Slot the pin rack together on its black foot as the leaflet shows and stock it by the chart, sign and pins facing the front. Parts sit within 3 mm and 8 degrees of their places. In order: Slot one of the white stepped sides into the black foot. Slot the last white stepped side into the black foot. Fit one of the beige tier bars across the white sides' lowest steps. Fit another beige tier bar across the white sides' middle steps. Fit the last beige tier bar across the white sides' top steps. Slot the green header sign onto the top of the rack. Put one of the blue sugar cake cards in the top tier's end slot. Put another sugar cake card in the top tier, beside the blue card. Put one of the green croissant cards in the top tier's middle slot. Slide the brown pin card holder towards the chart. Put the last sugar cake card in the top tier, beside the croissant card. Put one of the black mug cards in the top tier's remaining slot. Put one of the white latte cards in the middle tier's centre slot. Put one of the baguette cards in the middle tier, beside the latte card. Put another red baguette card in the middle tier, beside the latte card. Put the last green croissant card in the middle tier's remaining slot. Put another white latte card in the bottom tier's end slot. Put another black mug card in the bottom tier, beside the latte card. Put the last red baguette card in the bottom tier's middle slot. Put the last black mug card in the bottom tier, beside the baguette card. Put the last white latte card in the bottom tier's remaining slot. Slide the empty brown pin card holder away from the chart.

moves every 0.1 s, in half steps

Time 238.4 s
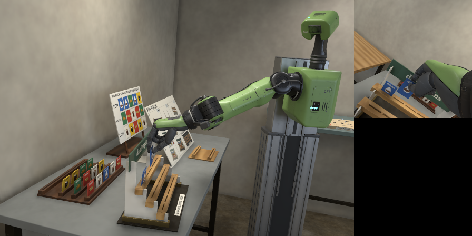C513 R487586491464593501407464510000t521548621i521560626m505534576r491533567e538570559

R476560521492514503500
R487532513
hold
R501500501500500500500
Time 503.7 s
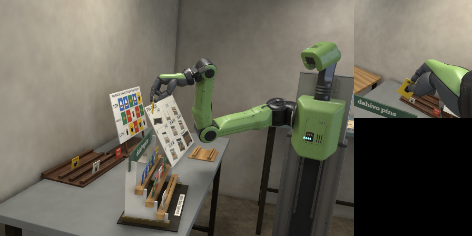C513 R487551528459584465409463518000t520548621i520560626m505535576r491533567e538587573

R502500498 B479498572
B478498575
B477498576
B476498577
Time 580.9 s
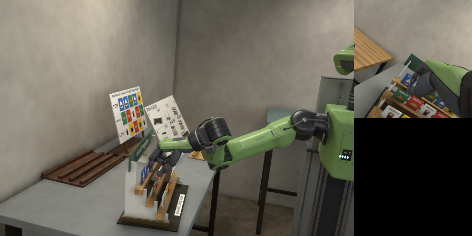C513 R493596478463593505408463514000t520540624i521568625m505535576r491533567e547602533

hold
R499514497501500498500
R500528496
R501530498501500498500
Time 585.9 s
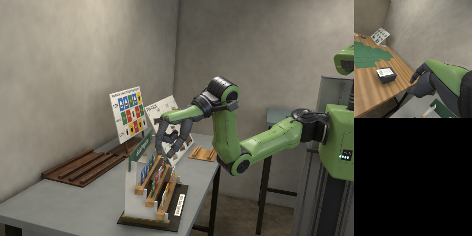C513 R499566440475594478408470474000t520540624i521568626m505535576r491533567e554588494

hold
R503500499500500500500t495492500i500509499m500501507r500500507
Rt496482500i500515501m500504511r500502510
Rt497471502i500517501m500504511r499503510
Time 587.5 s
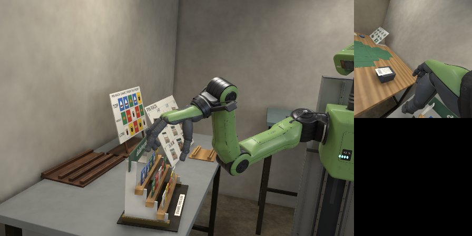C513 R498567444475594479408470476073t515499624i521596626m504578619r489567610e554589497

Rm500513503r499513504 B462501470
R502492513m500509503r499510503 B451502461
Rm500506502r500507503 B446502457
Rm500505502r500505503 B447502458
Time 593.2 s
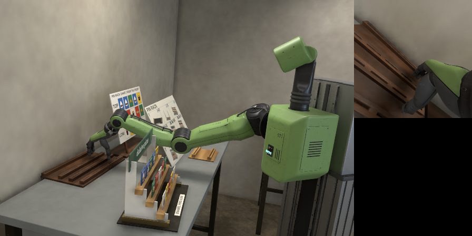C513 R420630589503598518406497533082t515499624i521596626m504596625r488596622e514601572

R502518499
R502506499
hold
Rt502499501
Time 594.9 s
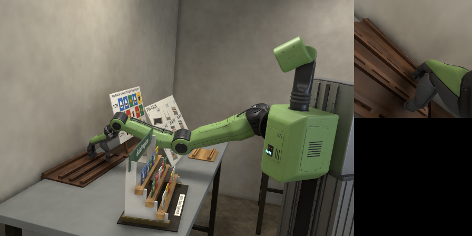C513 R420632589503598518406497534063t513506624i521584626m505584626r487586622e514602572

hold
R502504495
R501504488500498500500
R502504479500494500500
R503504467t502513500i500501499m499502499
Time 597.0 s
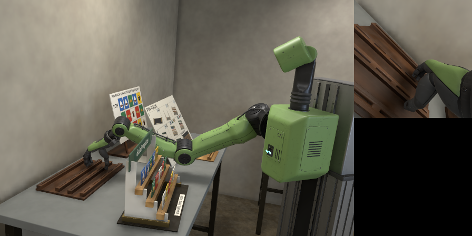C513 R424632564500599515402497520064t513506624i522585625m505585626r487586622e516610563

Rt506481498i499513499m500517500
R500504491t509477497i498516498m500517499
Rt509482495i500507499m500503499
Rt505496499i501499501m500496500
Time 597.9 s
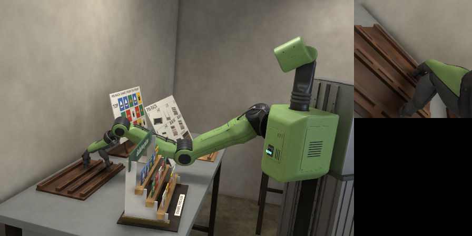C513 R424632563500599515402497518088t519493623i522596625m505596626r487596622e516610562

Rt499509500
Rt495511500
R499500503t493510500
R501484506501500502500t492508499
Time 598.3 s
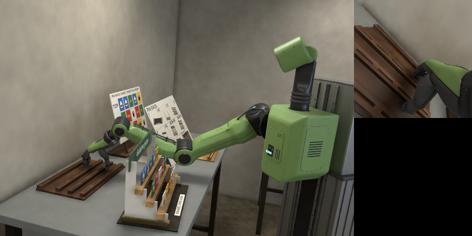C513 R424632563500599515402497519077t514503624i522596625m505595626r487596622e516610562

R501460511t494505499
R503428514503502501500t499502500
R505406518501502497500t503500501
R503400514493510495500t504500501
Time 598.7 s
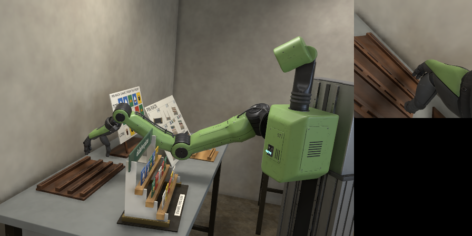C513 R425615566501599515402498520075t512506624i522596625m505595626r487596622e513604563

R499402507485516492500t503500500
R502404504479518490500i499500500
R507406501479516490500
R510418502482512491500m499501499
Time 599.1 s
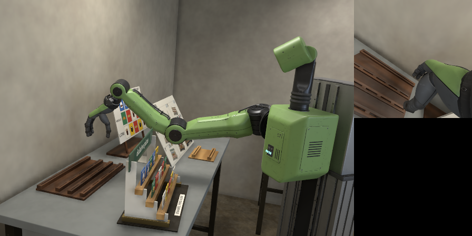C513 R425595566509600500406508532075t514506623i521596625m505595626r487596622e506587562

R512436501486510494500
R509464500
R502490499497502499500
R500500500499500498500
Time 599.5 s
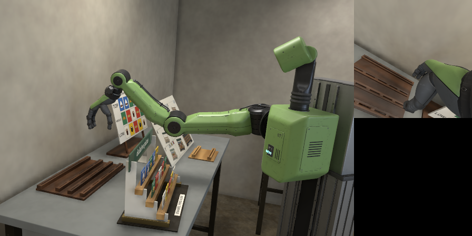C513 R427588566511599495407512535075t514506623i521596625m504596625r487596622e505579561

hold
hold
hold
hold
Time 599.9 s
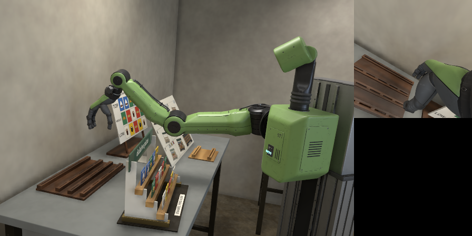C513 R427588566511599495407512535075t514506623i521596625m504596625r487596622e505579561

hold
hold
hold
hold
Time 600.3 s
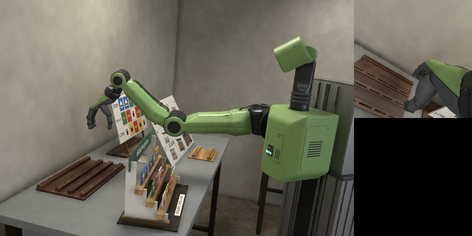C513 R427588566511599495407512535075t514506623i521596625m504596625r487596622e505579561

done
